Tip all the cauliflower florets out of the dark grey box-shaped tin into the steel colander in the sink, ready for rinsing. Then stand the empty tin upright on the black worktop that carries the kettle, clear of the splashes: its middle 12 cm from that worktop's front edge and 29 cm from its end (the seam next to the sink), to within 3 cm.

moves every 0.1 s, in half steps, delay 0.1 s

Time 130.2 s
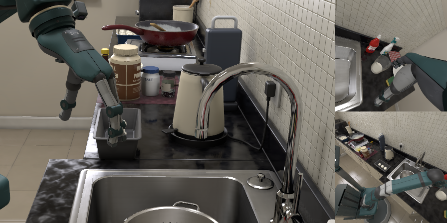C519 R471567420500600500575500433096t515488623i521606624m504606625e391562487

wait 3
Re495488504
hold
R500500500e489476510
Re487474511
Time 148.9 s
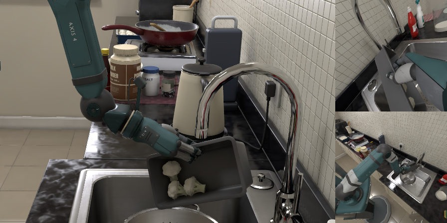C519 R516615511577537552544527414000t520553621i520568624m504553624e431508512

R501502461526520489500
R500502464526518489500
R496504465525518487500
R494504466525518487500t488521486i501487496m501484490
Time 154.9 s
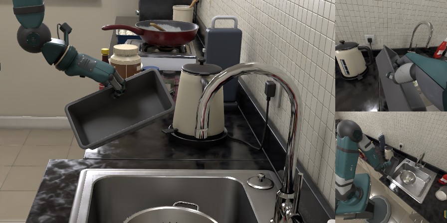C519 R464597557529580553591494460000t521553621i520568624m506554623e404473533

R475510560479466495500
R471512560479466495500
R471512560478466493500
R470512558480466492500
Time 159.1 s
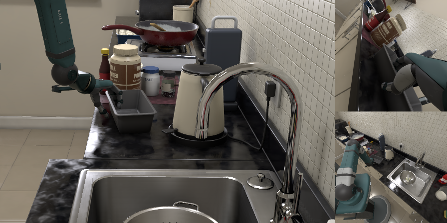C519 R456637633536592517549466580042t516521624i521582625m504574625e409513580

R500488500t500492500i500499500m500506500
R500466500i500501500
R495446498501500497500t500487501i500509500m500512500
R482436492503498497500t500482500i500516500m500517500
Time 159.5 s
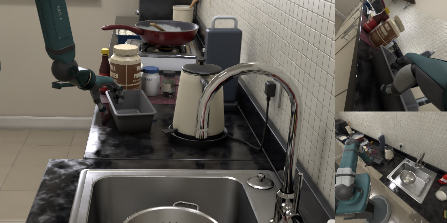C519 R456631633536592517549466580053t515513624i521581626m504581625e407508579

R464432483506498494500t500490500i500509500m500509500
R451432475509496490500t500485500i500514500m500515500
R438438465513496489500t500492500i500508500m500508500
R431444457514496486500t500488498i500511498m500513500
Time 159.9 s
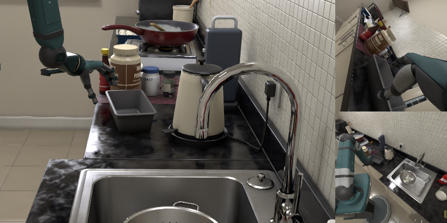C519 R447617628541588524545458579089t515495625i521599626m504599626e402496576

R431454457516496486500i500506498
R436460459514496486500
R445468467513496489500
R456474471512496491500i500501500
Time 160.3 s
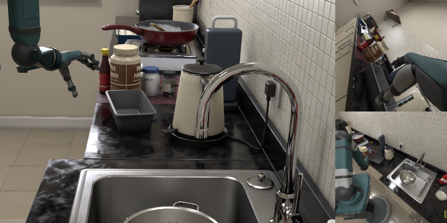C519 R434608620548581534538446575096t515488623i521605624m504606626e398492575

R469482479508498493500
R483492489
R495498498
hold
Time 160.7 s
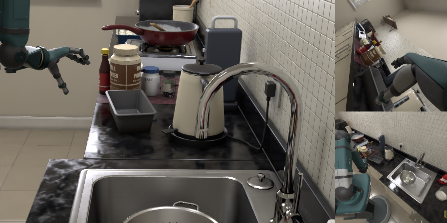C519 R430605618550578537536442573096t515488623i521606624m504606626e398491575

hold
hold
hold
hold
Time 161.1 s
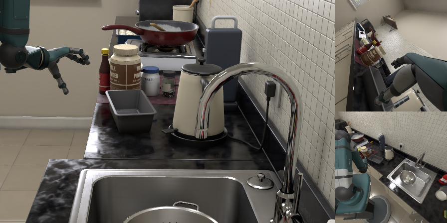C519 R430605618550578537536442573096t515488623i521606624m504606626e398491575

hold
hold
hold
hold
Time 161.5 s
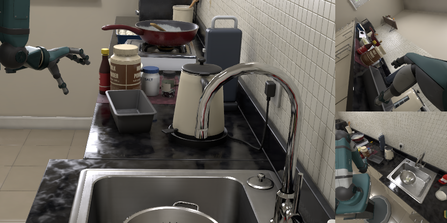C519 R430605618550578537536442574096t515488623i521606624m504606626e398491575

done
